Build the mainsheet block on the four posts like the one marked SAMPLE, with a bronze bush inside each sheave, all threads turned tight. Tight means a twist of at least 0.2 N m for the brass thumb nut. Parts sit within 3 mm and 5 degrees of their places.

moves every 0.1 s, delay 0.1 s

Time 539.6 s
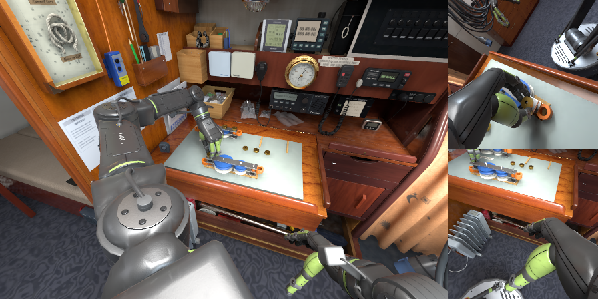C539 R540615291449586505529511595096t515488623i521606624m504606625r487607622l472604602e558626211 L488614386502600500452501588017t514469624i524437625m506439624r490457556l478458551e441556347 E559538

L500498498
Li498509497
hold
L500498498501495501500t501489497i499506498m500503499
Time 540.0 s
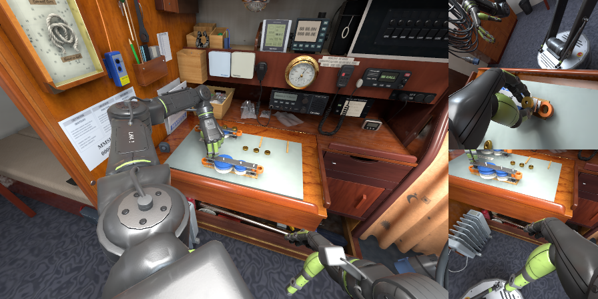C539 R540615291449586505529511595096t515488623i521606624m504606625r487607622l472604602e558626211 L488614387502600500457501590017t514470624i524437625m506439624r490457556l478458551e443557348 E559538

L499498498501481501500t500497500i500501500m500501500
L499497498501466501500t500501500i501498500m500498500
L498497498500454501500t501503500i500496500m500496500e463495478
L498498499500447500500t501504500i500495500m500495500
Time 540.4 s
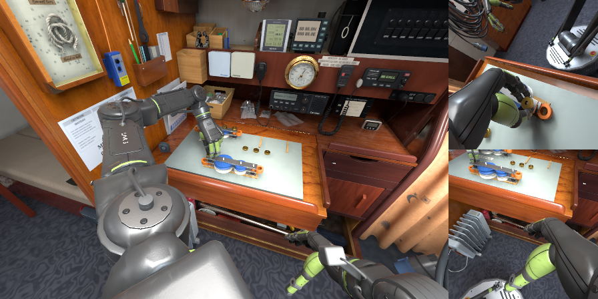C539 R540615291449586505529511595096t515488623i521606624m504606625r487607622l472604602e558626211 L488614386500600501429500571020t513472625i524436625m506438624r490457556l478458551e433555342 E559538

L499499499500444500500
L499499499500445500500t500502500e463492465
L499499499501450500500t501501500i500499500m500498500r500501502l500500503
L500499499501454500500t501501500i500499500m500498501r500502506l500501504
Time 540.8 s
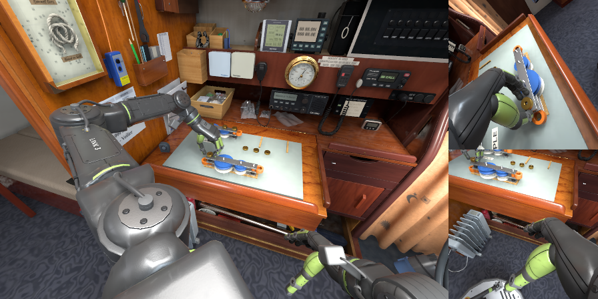C539 R540615292449586505529511595096t515488623i521606624m504606625r487607622l472604602e558626211 L487614387500600500400500499028t514475624i524431625m506433624r490457556l478458551e418551329 E559538

L500499499501460500500m500498501r500502504l501503504
L501499499501466499500m500498501r500502506l501502505
L501499499500471499500r500501505l500500503
L501499499500473500500l500500503
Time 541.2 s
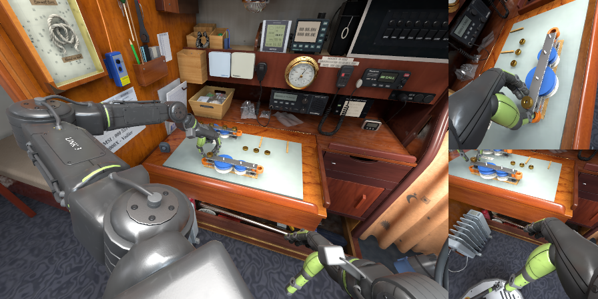C539 R540615292449586505529511595096t515488623i521606624m504606625r487607622l472604602e558626211 L487614387500600501416501446030t515476624i524431625m506431625r490460562l479461557e415542323 E559538

L501499499500475500500e505483500
L501499499500476500500r500500501
L501499499500473500500l501500501e501501502
L501499499500469500500
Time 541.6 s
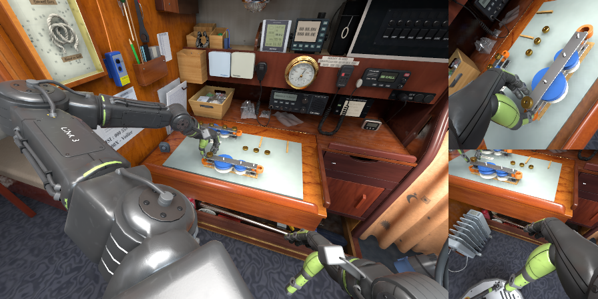C539 R540615292449586505529511595096t515488623i521606624m504606625r487607622l472604602e558626212 L487614386500600500445500416030t515476624i524431625m506430625r490460566l479461559e416537323 E559538

L501499500500464499500
L501499501500458500500t500495500i500504500m500505500
L501500500500451500500
L501500500500449500500t500495500i500505500m500505500
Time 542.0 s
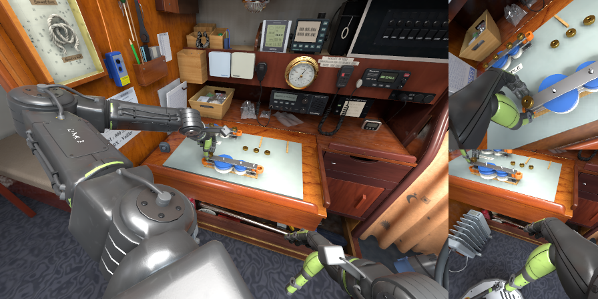C539 R540615292449586506529511595096t515488623i521606624m504606625r487607622l472604602e558626212 L487614386500600500494500400026t515474624i524432625m506433626r490460566l479461559e421542330 E559538

L502500500500453500500t500498500i500502500m500501500
L501500499500468501500t501494499i499502500m500503499
L501500499500499501500t502488497i499504499m500505498r500500497l500500497
L500500499500527500500t502483495i499507498m500508497e484492484
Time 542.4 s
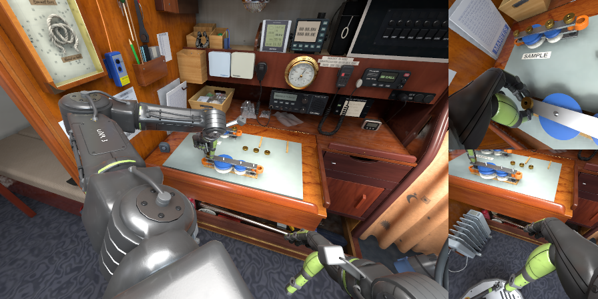C539 R540615292449586505529511595096t515488623i521606624m504606625r487607622l472604602e558626211 L487614386501600500546500411020t514471625i523435625m506436625r490460566l479461559e427547337 E559538

L499499499500545500500r500500497
L500499499500550500500t501484495i499509498m500507498r500500497l501500498
L500499499500549500500r500500497l501499498
L501499499499544500500i499509497l501499498
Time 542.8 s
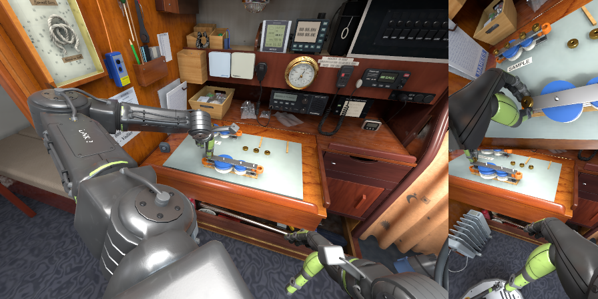C539 R540615292449586506529511595096t515488623i521606624m504606625r487607622l472604602e558626211 L487614387500600500484500401017t515469624i524435625m506438625r490460562l479461556e418540326 E559538

L501499499500537500500t500486496r500500497l500500498
L501499499500532499500t500487496m500506497l500500498e499492495
L501499499500527499500t500488497i498508498r500499497l500500498
L501499499500524500500t501489497m500505498l500499498
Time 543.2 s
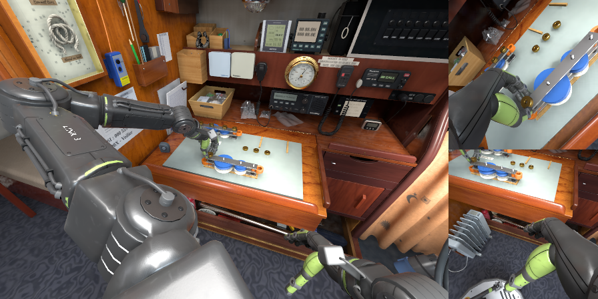C539 R540615291449586505529511595096t515488623i521606624m504606625r487607622l472604602e558626211 L487614387500600500437500422017t515469624i524436625m506438625r490460559l479460553e417536323 E559538

L501499499500524500500i499507498
L501499499500526500500t501490497i499507498r499499499l500499499
L501499499500529500500t500490497l500499499
L501499499500534500500m500504498r500499499
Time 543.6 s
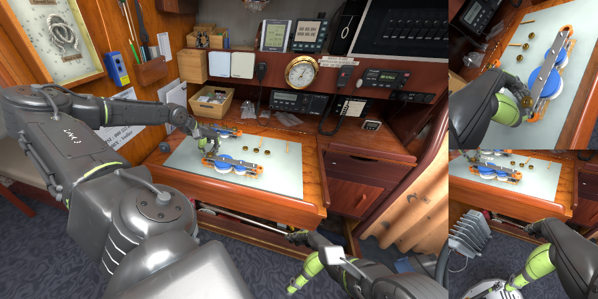C539 R540615292449586506529511595096t515488623i521606624m504606625r487607622l472604602e558626211 L487614387500600500413500450017t515469624i524436625m506438625r490459557l478459552e416543325 E559538

L501499499500539500500
L501499498501545500500
L501499499501550500500t501489497m500505498r499498499
L501498499500554500500t501488497i499507498m500506498
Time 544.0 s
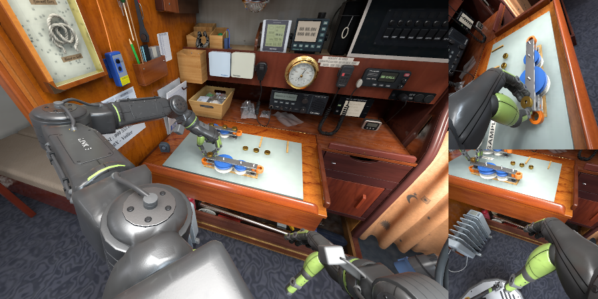C539 R540615291449586506529511595096t515488623i521606624m504606625r487607622l472604602e558626211 L487614387501600501400501508017t514469624i524436625m506437625r490458556l478458551e423552333 E559538

L501498498500555501500
L501498498500554501500t501490497m500505498
L501499498500548500500t501488496
L500498498500532500500t501492498i499504499m500503499
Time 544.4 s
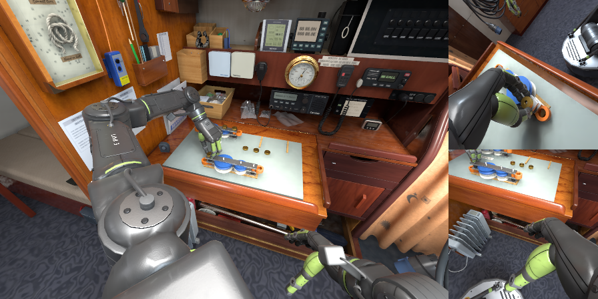C539 R540615291449586505529511595096t515488623i521606624m504606625r487607622l472604602e558626211 L487614387501600500436500577017t514469624i524436625m506438625r490457556l478458551e439556346 E559538

L499498498500501501500t500498500i500501500m500501500
L499497498500472501500t499501500i500498500m500498500
L499497498501454501500t499503500i500496500m500496500
L498497498500447500500t501505500i500494500m500493500r500501501l500500501e459492471
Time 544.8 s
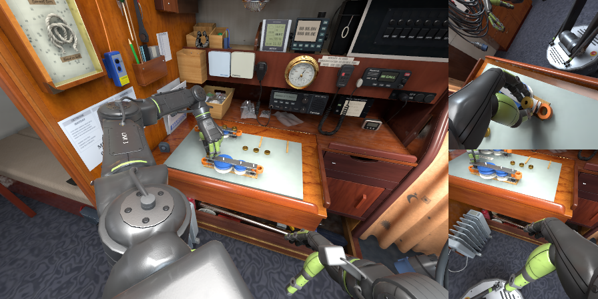C539 R540615291449586505529511595096t515488623i521606624m504606625r487607622l472604602e558626211 L487614387501600500429500570020t513472625i524435625m506437625r490457556l478458551e433554342 E559538

L498498498500445500500t502505500i500496500r500502504l500502504
L500499499500445500500l500501503
L500499499500448500500t501501500r500502506l501502505
L500499499501454499500r500500504l500500503
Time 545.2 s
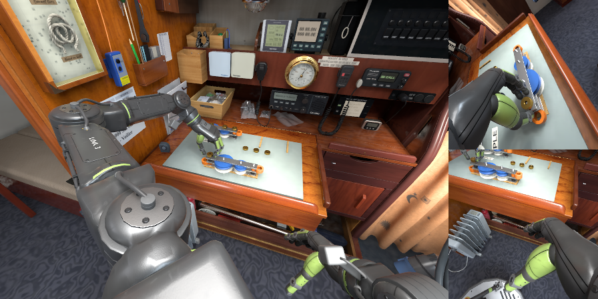C539 R540615291449586505529511595096t515488623i521606624m504606625r487607622l472604602e558626211 L487614387500600500400500498031t515476624i524430625m506431625r490459559l478459554e419549329 E559538

L500499499501461499500r500500504l500500503e488481482
L501499499501466500500r500499503l500500502
L501499499500470500500r500500502
L501499499500474500500r500500502l501500501
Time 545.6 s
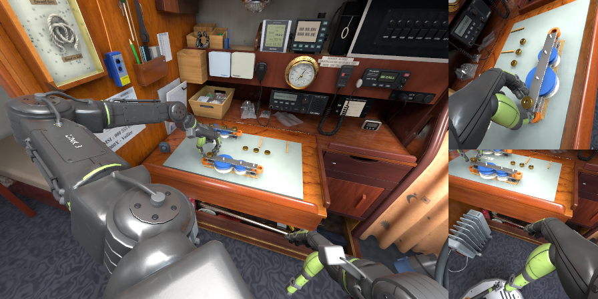C539 R540615292449586505529511595096t515488623i521606624m504606625r487607622l472604602e558626212 L487614387500600501416500445031t515476625i524430625m506431625r490459564l478460558e416539324 E559538

L501499499500476500500l501500501
L501499498500476499500r500501501e505489501
L501499499500474499500
L501499499500470500500l500501501
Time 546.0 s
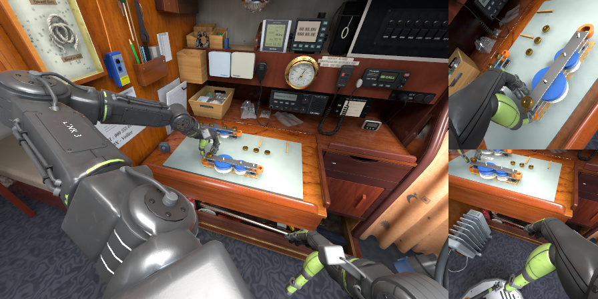C539 R540615292449586505529511595096t515488623i521606624m504606625r487607622l472604602e558626212 L487614386500600500441500419031t515476625i524430625m506431625r490459566l479460559e418533324 E559538

L501499500500464500500
L501498501500458500500t500494500i500504500m501504500
L502499500500451500500e514522524
L501501500500449500500i500504500m500504500
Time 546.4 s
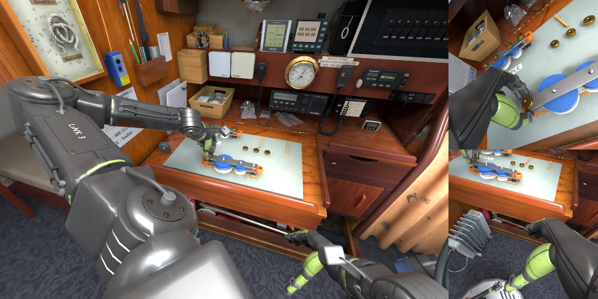C539 R540615292449586506529511595096t515488623i521606624m504606625r487607622l472604602e558626212 L487614386501600500493500400026t515474625i524432625m506432625r490460566l478461560e422540330 E559538

L501500500500453501500t500497500i500505500m500504500
L501500499500463501500t500496499i500501500m500501500l501500499
L501500499500479501500t501490497i499503499m500502499r500499498l501499498
Lt502484495i499505498m500504498r500500497l501500497
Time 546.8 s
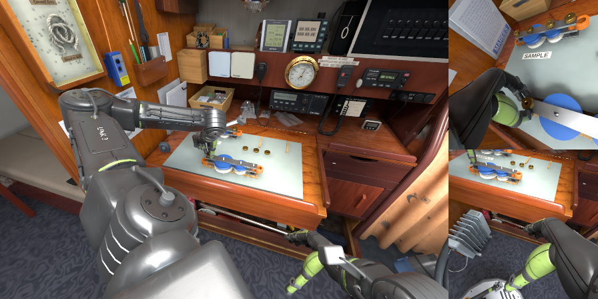C539 R540615292449586505529511595096t515488623i521606624m504606625r487607622l472604602e558626211 L487614386501600500552500414020t514471625i524436625m506436625r490460566l479461559e430547339 E559538

Lt503484495i499507498m499506498l501500497
Lt503484495i499508498m499507498r500500497l501500497
L500499500500505500500r500500497
L500499500500519500500m500505498l500500498
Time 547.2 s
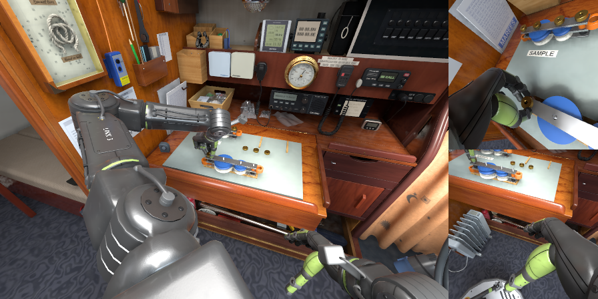C539 R540615292449586505529511595096t515488623i521606624m504606625r487607622l472604602e558626212 L487614386500600500553500415017t514469624i524436625m506438624r490460562l479461556e430547339 E559538

L500499500499534500500r500500497l500500498
L500499499499546500500t503486496i499507498m501503499l500500498e474480472
L500499499500552500500t502485496i499508498m500504499r500499497l500499498
L501500499500550499500l500499498
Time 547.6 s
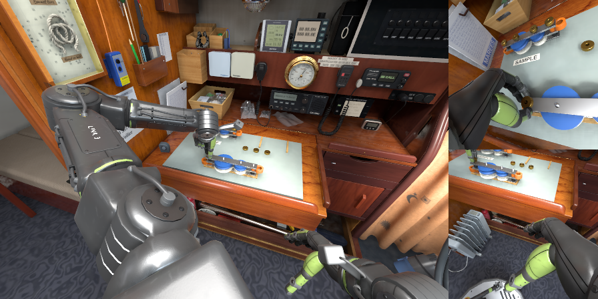C539 R540615292449586506529511595096t515488623i521606624m504606625r487607622l472604602e558626211 L487614387500600500502500400017t515469624i524436625m506438624r490460559l479460553e420539329 E559538

L501500499500544499500i498509497r500499498
L501500499500536499500t501486496r500499499l500499499
L501500499500530500500t501488496i498509497r500499499e502489497
L501500499500526500500
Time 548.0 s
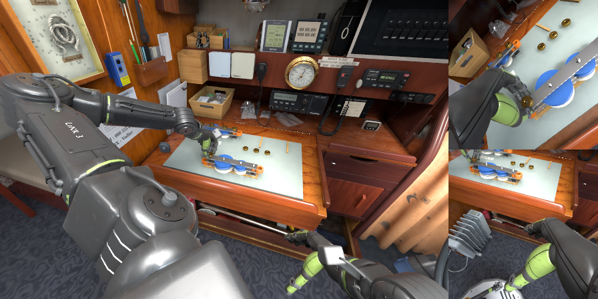C539 R540615292449586505529511595096t515488623i521606624m504606625r487607622l472604602e558626211 L487614387500600500445500417017t515468624i524435625m505438625r490459557l478459551e419533324 E559538

L501499499500523500500
L501499499500523500500t500487496m501505498r499499499
L501500499500525500500
L501499498500529500500
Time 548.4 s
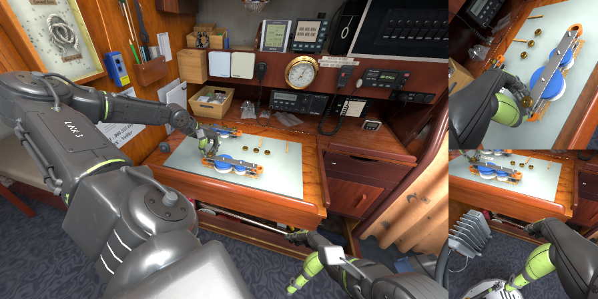C539 R540615292449586505529511595096t515488623i521606624m504606625r487607622l472604602e558626211 L487614387500600500420500440017t515468624i524435625m506438625r490458556l478459551e417538325 E559538

L502499498500534500500
L502499498500540500500r500499499
L502499499501545500500t501490497i499507498m500503498
L501499499501550500500
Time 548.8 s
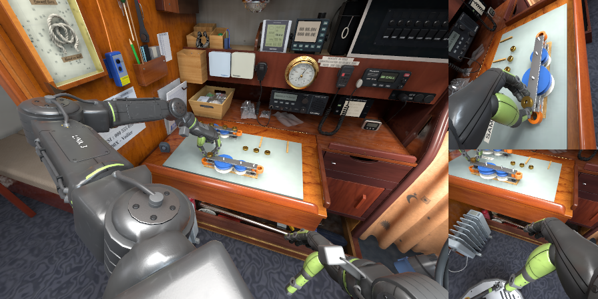C539 R540615292449586506529511595096t515488623i521606624m504606625r487607622l472604602e558626211 L487614387501600500401501489017t514469624i524436625m506438625r490457556l478459551e420549330 E559538

L501499499500554501500t501488497i499507498m500504498
L501499498500556501500t501490497i499506498m500503499
L501499498500554500500t501489497i499507498m500504499
L500499498500548500500t502487496
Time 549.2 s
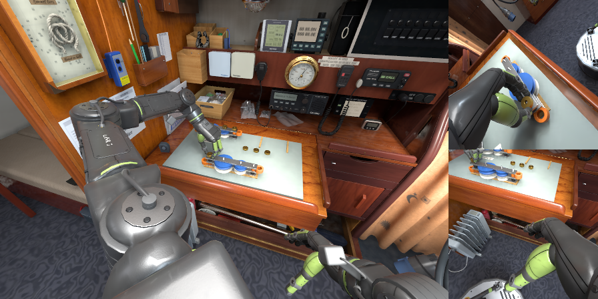C539 R540615291449586505529511595096t515488623i521606624m504606625r487607622l472604602e558626211 L487614387501600501422501563018t514469624i524436625m506437624r490457556l478459551e435555343 E559538

L500499498500533501500t501491498i499505499m500503499
L500498498500501501500t500498500i500501500m500501500
L499497498500472501500t499502500i500498500m500498500
L498497498501454501500t499503500i500496500m500495500
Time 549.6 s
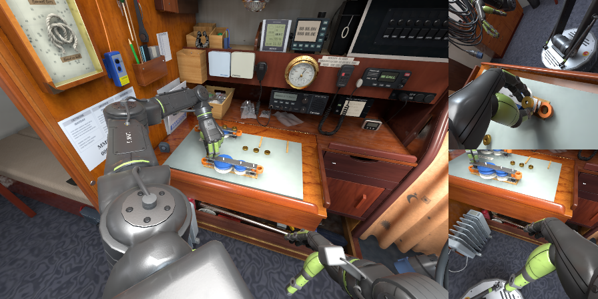C539 R540615291449586505529511595096t515488623i521606624m504606625r487607622l472604602e558626211 L487614387501600500441501580019t514471624i524436625m506438624r490457556l478459551e437555344 E559538

L498497498500447501500t501504500i500495500m500495500e460491472
L499498499500444500500i500498500
L500499499500444500500t501503500i500499500m500498500r500501502l500501502
L499500499500448500500i500499500m500498501r500502506l500501503
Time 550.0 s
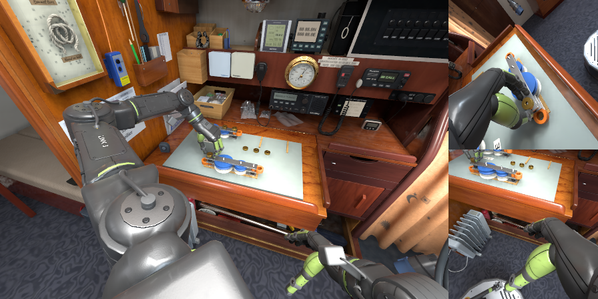C539 R540615291449586505529511595096t515488623i521606624m504606625r487607622l472604602e558626211 L488614387500600500401500517027t514474624i524432625m506433624r490457556l478459551e421550332 E559538

L499499499501453500500m500498501r500501505
L500498499501460500500r500501503l501501505
L500498499501466500500m500499500r500502504
L501499499501471499500l501501504
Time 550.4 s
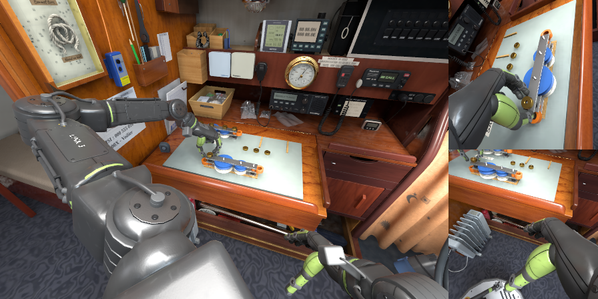C539 R540615292449586505529511595096t515488623i521606624m504606625r487607622l472604602e558626211 L487614387500600500411500454030t514476624i524431625m506431625r490459561l478460556e417540325 E559538

L501499499500475499500
L501499499500477500500r500500502l500500502
L501499499500477500500e508485502
L502499498500475500500r500499501
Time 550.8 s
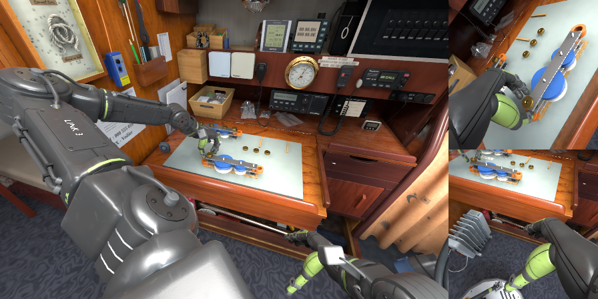C539 R540615292449586505529511595096t515488623i521606624m504606625r487607622l472604602e558626211 L487614387500600500434500425030t514476624i524431625m506431625r490461565l478461559e420530324 E559538

L501499499500471500500r500499501
L501499500500464500500
L501499501500457500500t501495500i500504500m500505500
L501499501501450500500
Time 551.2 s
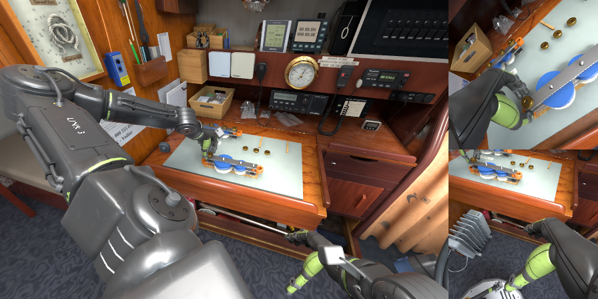C539 R540615292449586505529511595096t515488623i521606624m504606625r487607622l472604602e558626212 L487614386500600499475500403030t514476624i524431625m506431625r490460566l478461560e421534328 E559538

L501500500501448500500t500495500i500504500m500505500
L501501499500453500500t500496500i500504500m500504500
L501501499500468500500t501497499i499500500m500501500
L500501499499498501500t501492498i499502500m500502499r500500498l501500498
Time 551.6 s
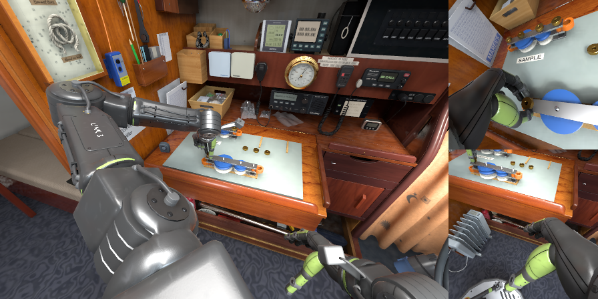C539 R540615292449586505529511595096t515488623i521606624m504606625r487607622l472604602e558626211 L487614386501600500542500409020t514472625i524436625m506437625r490460566l478461560e429544338 E559538

L500500499499527501500t502486495i499504498m500505497r500500497e486487485
L499499499500545500500t502484495i499506498m500506497l501500497
L499499500500552500500t501484495i499507498m500507497r500500497
L499499499500550500500t500485496r500500497l501500497
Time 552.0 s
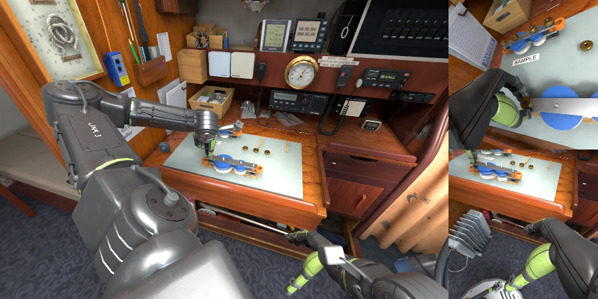C539 R540615292449586505529511595096t515488623i521606624m504606625r487607622l472604602e558626212 L487615387500600500502500400017t516469623i523436625m506437624r490460563l479461557e422536330 E559538

L500499499500545500500t499486496e492481483
L500499499500537499500i499508498r500500497l500500498
L500499499500530499500l500500498
L500498500501525500500
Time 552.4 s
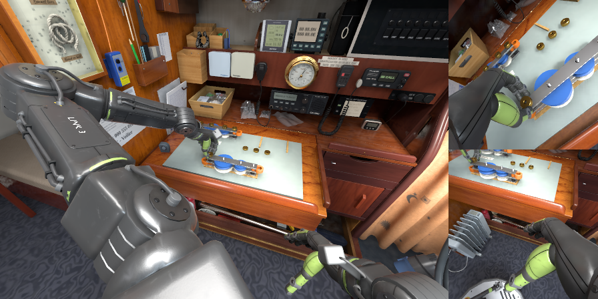C539 R540615292449586505529511595096t515488623i521606624m504606625r487607622l472604602e558626211 L487615386500600499440500420017t516468624i524436625m506437624r490460560l479461554e421528325 E559538

L500498500501522500500t499487496r500499498l500499498e495511500
L500498500500522499500
L501498500500525500500
L501498500500529500500r500499498l500499499
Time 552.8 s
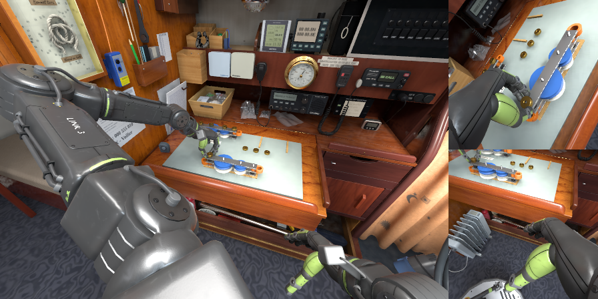C539 R540615292449586506529511595096t515488623i521606624m504606625r487607622l472604602e558626211 L487615387501600500420500440017t516468624i524436625m506437624r490459558l479460552e418536325 E559538

L501499500500533500500
L501498500501539500500
L501498499501546500500t498486496r499498499l500499499
L501498499500551500500
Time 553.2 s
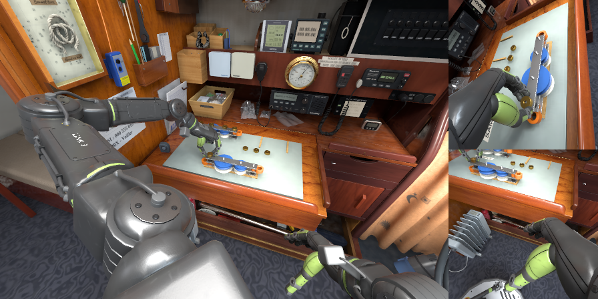C539 R540615292449586506529511595096t515488623i521606624m504606625r487607622l472604602e558626211 L487615387500600500401500488017t516468624i524436625m506437624r490459556l478459551e420548331 E559538

L501498500500554500500
L501498499501556500500
L501498499501555500500
L501498499500548501500
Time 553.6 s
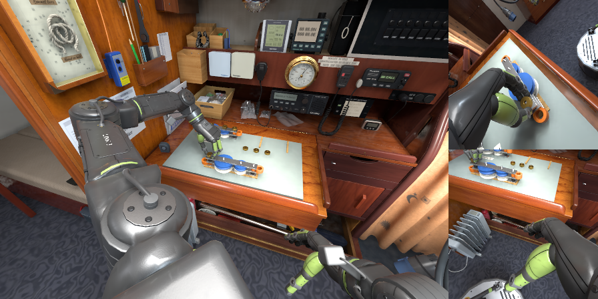C539 R540615291449586505529511595096t515488623i521606624m504606625r487607622l472604602e558626211 L487615387502600501422501563017t514469624i524437625m506437625r490457556l478458551e435555343 E559538

L501498498500537501500
L501498498500521501500
hold
hold
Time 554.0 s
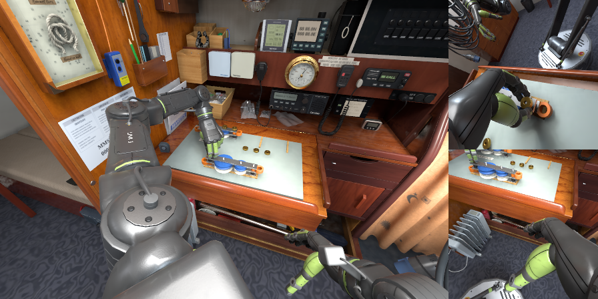C539 R540615291449586505529511595096t515488623i521606624m504606625r487607622l472604602e558626211 L487615387501600500457501590017t514469624i524437625m506437624r490457556l478458551e443557348 E559538

Lt500488496i499505498m500506498
L500497498501488501500t500494498i500502499m500503499
L500496498501473500500t500501500i500499500m500499500
L500496498500459500500t500502500i500497500m500497500
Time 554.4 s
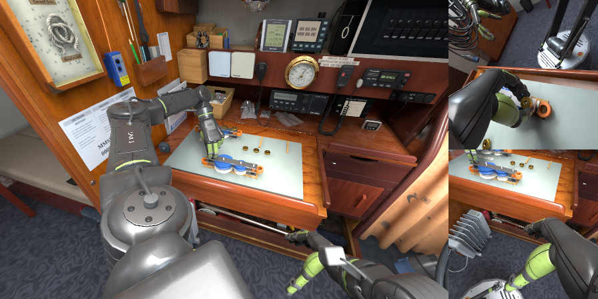C539 R540615291449586505529511595096t515488623i521606624m504606625r487607622l472604602e558626211 L487614387500600501446500584018t514470624i524437625m507437625r490457556l478458551e438555345 E559538

L499497499500449500500t500504500i500495500m500495500
L499498499500445500500t501505500i500495500m500495500r500501502l500501501e460489469
L499499498500444500500t502504500r500502506l501502505
L500499499500447499500r500501504l500502503
